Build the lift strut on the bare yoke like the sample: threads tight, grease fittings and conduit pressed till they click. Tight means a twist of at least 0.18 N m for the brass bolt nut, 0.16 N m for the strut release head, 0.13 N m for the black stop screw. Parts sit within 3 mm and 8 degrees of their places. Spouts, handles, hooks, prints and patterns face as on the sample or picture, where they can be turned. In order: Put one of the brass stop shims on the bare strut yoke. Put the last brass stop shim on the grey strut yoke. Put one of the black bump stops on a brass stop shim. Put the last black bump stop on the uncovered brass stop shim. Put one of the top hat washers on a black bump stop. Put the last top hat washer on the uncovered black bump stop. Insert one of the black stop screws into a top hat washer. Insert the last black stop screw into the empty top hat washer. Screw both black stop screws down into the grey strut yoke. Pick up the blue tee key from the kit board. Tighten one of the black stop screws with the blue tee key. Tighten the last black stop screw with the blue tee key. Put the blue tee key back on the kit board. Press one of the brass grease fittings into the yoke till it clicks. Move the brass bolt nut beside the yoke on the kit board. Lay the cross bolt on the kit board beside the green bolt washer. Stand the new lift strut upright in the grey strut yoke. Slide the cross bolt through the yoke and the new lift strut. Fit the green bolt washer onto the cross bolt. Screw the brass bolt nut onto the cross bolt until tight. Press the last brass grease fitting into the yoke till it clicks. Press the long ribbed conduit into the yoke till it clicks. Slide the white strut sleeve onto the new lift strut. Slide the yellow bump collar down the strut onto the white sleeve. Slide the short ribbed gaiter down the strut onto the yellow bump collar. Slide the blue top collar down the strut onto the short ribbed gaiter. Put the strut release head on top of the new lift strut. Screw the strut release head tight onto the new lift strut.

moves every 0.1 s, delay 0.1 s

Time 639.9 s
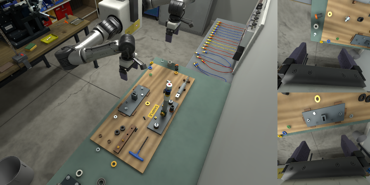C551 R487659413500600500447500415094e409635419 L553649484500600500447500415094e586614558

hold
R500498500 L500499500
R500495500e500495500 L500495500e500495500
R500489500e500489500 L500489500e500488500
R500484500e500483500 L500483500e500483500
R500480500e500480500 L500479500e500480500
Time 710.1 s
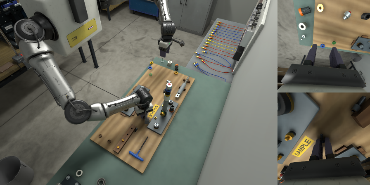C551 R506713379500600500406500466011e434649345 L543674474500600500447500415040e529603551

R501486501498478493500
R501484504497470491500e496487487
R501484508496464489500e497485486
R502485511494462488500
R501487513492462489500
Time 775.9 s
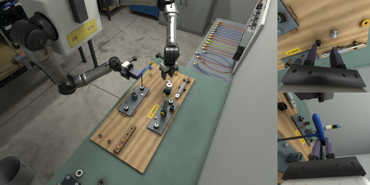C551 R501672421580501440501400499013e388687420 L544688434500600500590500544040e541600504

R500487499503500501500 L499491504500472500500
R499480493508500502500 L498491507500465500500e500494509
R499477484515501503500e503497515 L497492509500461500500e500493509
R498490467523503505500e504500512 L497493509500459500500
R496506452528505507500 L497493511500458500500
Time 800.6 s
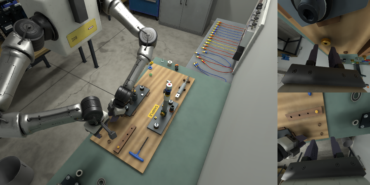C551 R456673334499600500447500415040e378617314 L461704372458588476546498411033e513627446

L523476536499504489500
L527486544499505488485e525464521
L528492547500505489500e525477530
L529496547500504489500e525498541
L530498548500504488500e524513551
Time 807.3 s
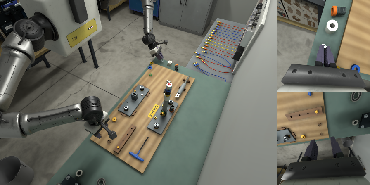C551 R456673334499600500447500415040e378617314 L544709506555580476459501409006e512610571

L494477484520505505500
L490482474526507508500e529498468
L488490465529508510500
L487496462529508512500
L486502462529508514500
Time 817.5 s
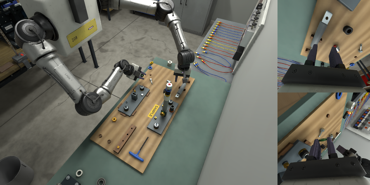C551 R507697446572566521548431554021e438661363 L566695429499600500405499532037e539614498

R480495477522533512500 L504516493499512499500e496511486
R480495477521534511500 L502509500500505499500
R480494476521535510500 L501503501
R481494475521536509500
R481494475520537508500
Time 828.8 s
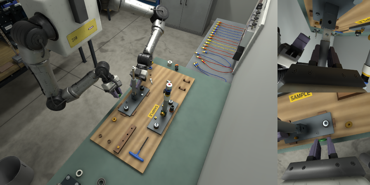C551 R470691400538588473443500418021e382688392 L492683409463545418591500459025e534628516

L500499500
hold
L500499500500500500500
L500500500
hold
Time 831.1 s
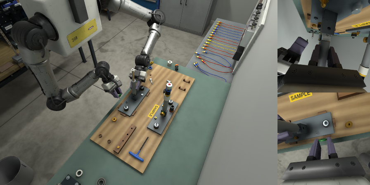C551 R470691400538588473443500418021e382688392 L492687408470545416594499466025e530637520

L500506499e500502498
L500503499
hold
hold
L500500499500500500513
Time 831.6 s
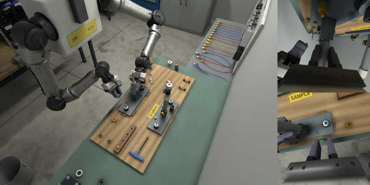C551 R470691400538588473443500418021e382688392 L492690408470546416594499466025e530638519

hold
hold
hold
hold
hold
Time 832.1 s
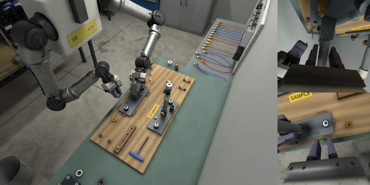C551 R470691400538588473443500418021e382688392 L492690408470546416594499466038e530637519

L500501501
L501500503
L502498505
L504494509
L506492515e504486512
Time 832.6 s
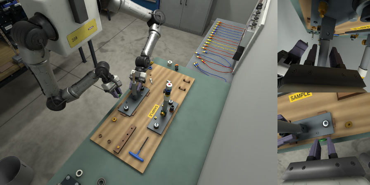C551 R470691400538588473443500418021e382688392 L493689410470546416594499466038e530637520

L507490519e505481516
L507489521e504481518
L507489521501499503500e504480518
L507490521504497506500
L508492519510492512500
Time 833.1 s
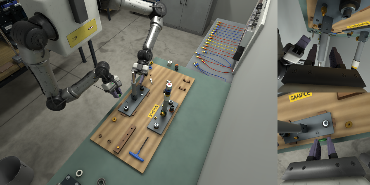C551 R470691400538588473443500418021e382688392 L497684420470546416595503468038e532628528

L508496516515488518500
L507501514519484522500
L507504513521481524491
L508505513522479524500
L508506512522477524500
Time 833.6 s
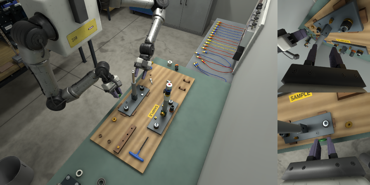C551 R470691400538588473443500418021e382688392 L501683429472561425590543502038e535616531

L508507512522475523500
L508507512522474521500
L508507512521473520500
L509508512521472519500
L509508512520471518500
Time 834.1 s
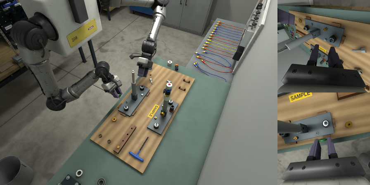C551 R470691400538588473443500418021e382688392 L505687436476577441551561561029e535614533

L509508511520470516500
L508509511520469514500
L508508511519468513500
L509507511518467512500
L509508512518466511500
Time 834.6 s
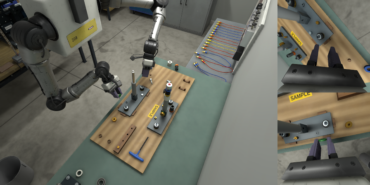C551 R470691400538588473443500418021e382688392 L510691442481590460489538592029e534616533

L508508512518465509500
L508508511518465507500
L508508511517464505500e502502493
L509508511517463504500
L509508511516463502500
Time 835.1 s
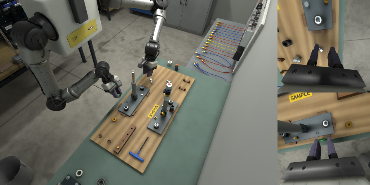C551 R470691400538588473443500418021e382688392 L514696448488597481429505570029e534619531

L508509511516463501500
L507510511515463499500
L507510510514463497500
L505511508513466496500e500507489
L504511506511470496500e500507489
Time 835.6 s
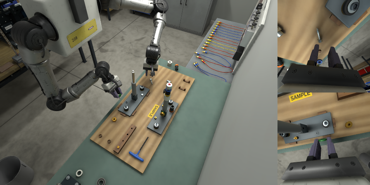C551 R470691400538588473443500418021e382688392 L519701454495600503400494507029e534623528

L502509504508478496500e500507491
L501506502505487497500
L501503500502494498500
hold
L500500500
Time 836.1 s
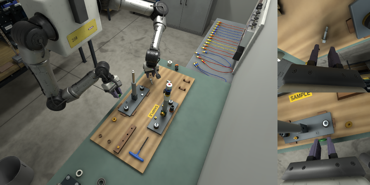C551 R470691400538588473443500418021e382688392 L520704455498599512403500478029e534626523

L499500500500500500500
L500500500
L500500500
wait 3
L501504500
L502509501
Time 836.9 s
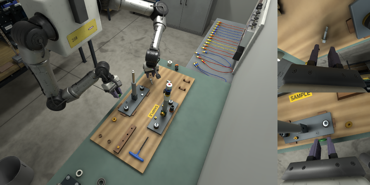C551 R470691400538588473443500418021e382688392 L519704455498599512403501478029e534626523

L501513501
L501515501500501501500
L500512500
L500507500500500500500
L500504500
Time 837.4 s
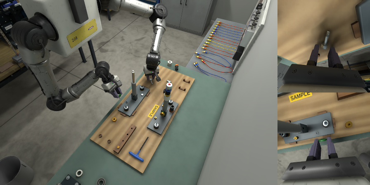C551 R470691400538588473443500418021e382688392 L520711456497599512402500479029e533629522

L500503500
hold
hold
L500500500500500500479
hold
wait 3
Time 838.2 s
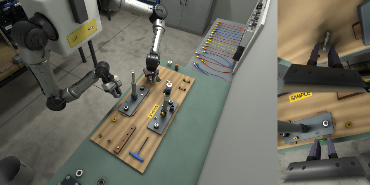C551 R470691400538588473443500418021e382688392 L520712456497599512402500478028e533630522

hold
hold
hold
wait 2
L500495500500502501500
L498488497501504503500
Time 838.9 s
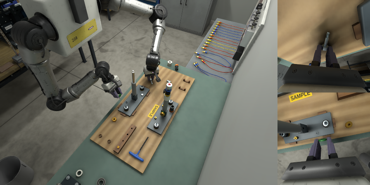C551 R470691400538588473443500418021e382688392 L520712456497599513402500479017e533630522

L493480488502509509500
L487474476503515515500
L481472464504520520500
L476473455503524523500
L473475451501525526500e500500445
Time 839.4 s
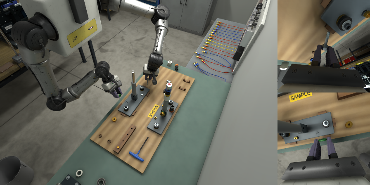C551 R470691400538588473443500418021e382688392 L513700444477595521403475504017e536627512

L474480454499523527500
L480498465498520525500
L485518478497516521500
L490521488497510514500
L495515494498506508500
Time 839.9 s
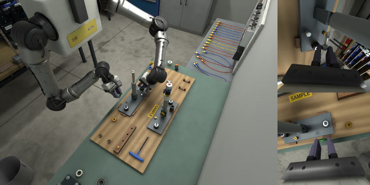C551 R470691400538588473443499418021e382688392 L502698425447579533431438537017e532633487

L499507498
hold
hold
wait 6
L500501499
L499502499
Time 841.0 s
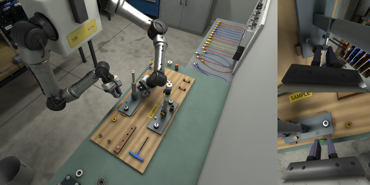C551 R470691400538588473443500418021e382688392 L502701424445577534435436541017e529636484

L498503498
L497502496
L497500495
L497499495
L497500495
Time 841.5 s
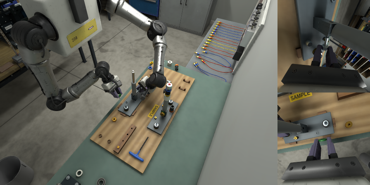C551 R470691400538588473443500418021e382688392 L501702422445577534435436541017e529637483

L497500495
L497500495
L497500495
L497500495
L499500499
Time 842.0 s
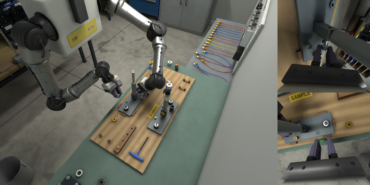C551 R470691400538588473443500418021e382688392 L499702420446577534435436540017e528637481

hold
hold
hold
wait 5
L498500497
L497500495
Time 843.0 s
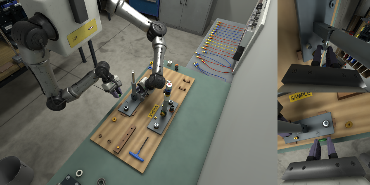C551 R470691400538588473443500418021e382688392 L499702420446577534435436540017e528637481

L496500494
L499500498
hold
hold
hold
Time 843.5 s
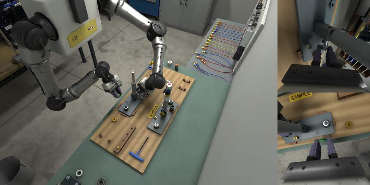C551 R470691400538588473443500418021e382688392 L499702420446577534435436540017e528637481

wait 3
L499499498499500501500
L498499498498499501500
L497499496
L496499494
hold
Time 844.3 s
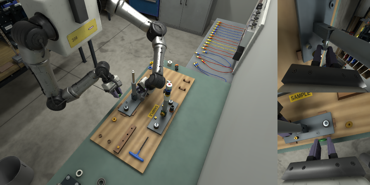C551 R470691400538588473443500418021e382688392 L499702420445577533435436540017e528637481

L499500498500500500500
L499500498499500500500
hold
hold
hold
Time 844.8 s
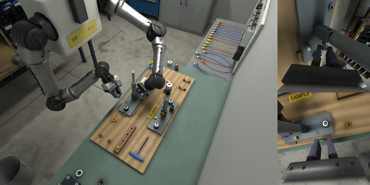C551 R469691400538588473443500418021e382688392 L499702420445577533435436541017e528638481

hold
L499500499497497502500
L498500498494495504500
L498500497491492506500
L497500496489489508500
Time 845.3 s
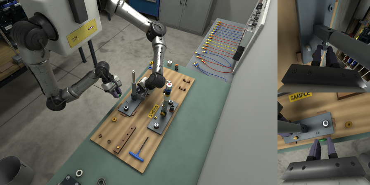C551 R469691400538588473443500418021e382688392 L498702420442577528435436541017e528639484

L495500494487488508500
L495500494487488508500
L497500495487487508500
L497500496488488508500
L497500495491491506500
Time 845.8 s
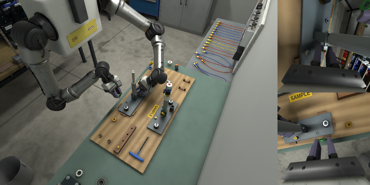C551 R470691400538588473443500418021e382688392 L496702417429570497435436541017e526645496

L497500495494494504500
L497500495
L499499497
L500499498499500500500
L500499499
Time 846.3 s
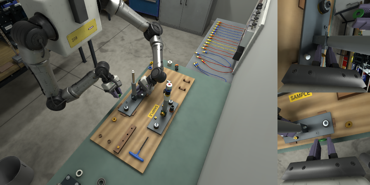C551 R470691400538588473443500418021e382688392 L495703415426565484435436541015e525648501

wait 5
L501498499
hold
hold
hold
hold
R500496500500496501500
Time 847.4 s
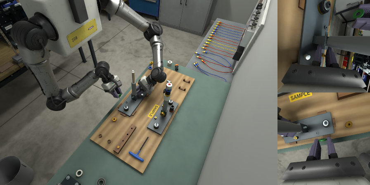C551 R470691400538588473443500418021e382688392 L495703415426565484435436541015e525648501

R500490500499491502500
R502482500498484503500
R504475499498476504500
R510474495498469504500
R517479491497464504500
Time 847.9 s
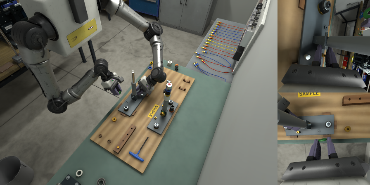C551 R470684400540590480464496407021e387687385 L495703415426565484435436541015e525648501

R521498488497463502500
R522517487497463500500
R519528488496462499500
R517532490496462497500
R512536494496463495500
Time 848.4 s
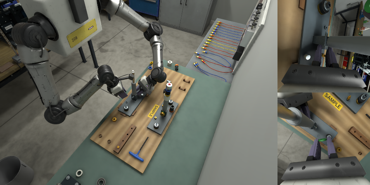C551 R480685395542591503532488406021e393679364 L495703415426565483435436541015e525648501

R507537499497464493500
R506531506497469493500
R507523512497475494500
R506513512498483495500
R504505508499491497500
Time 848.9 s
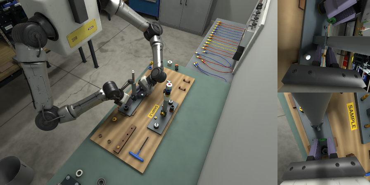C551 R485702396543587524578477442021e391673353 L495703415426565483435436541015e525648501

R502501504
R501500502500499500500
hold
R500500499
hold
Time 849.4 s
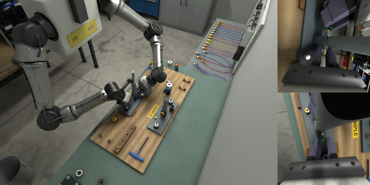C551 R486703398543586527582474449021e392673353 L495703415426565483435436541015e525648501

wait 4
R501500501
R503500502
R505499503
R504499503
R503500504
R503500505
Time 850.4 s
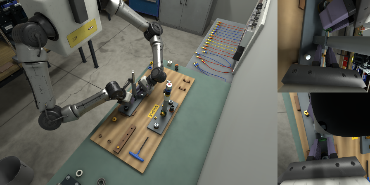C551 R488703399543586527582474449021e394674354 L495703415426565483435436541015e525648501

R504500505
R504500505
R503500504
hold
hold
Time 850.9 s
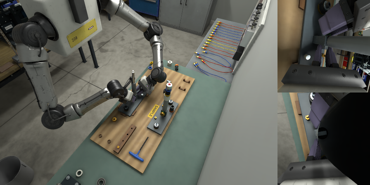C551 R490703402543586527582474449021e396675356 L495703415426565483435436541015e525648501

hold
R500500500500500500510
R500500500500500500508
hold
hold
R500500498
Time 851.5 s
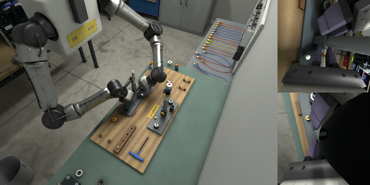C551 R490703402543586527582474449030e396675356 L495703415426565483435436541015e525648501

R498500496
R495499490496498499508
R491498483490496497500
R489492479482494496500
R490483481475491495500
